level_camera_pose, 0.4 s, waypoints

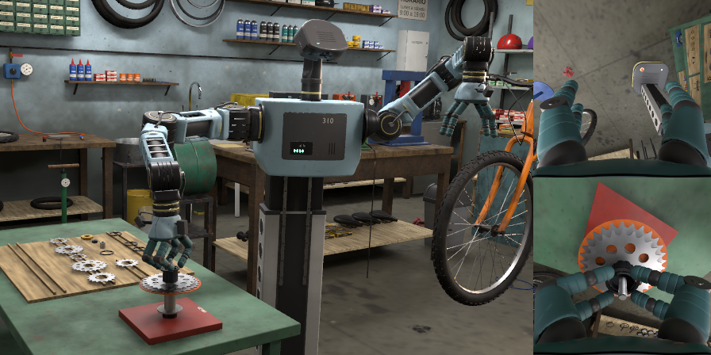R -202 470 1369, 8 100 -5, 49 0 87, 16, tips 19 -16 109, 19 16 109, -19 18 109, -19 -18 109. L 559 151 1705, 0 100 0, -98 0 -19, 112, tips 19 66 131, 19 -66 131, -19 -66 131, -19 66 131. Base. Camera 595, 1 17 98, 100 -4 0
R449618592508600495549500587016t500500500i500500500m500500500r500500500 L640538676500600500402500481112t500500500i500500500m500500500r500500500 B500500500

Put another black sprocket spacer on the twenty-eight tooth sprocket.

R450618592502600499549500587013t500502499i500498499m500496498r500505497
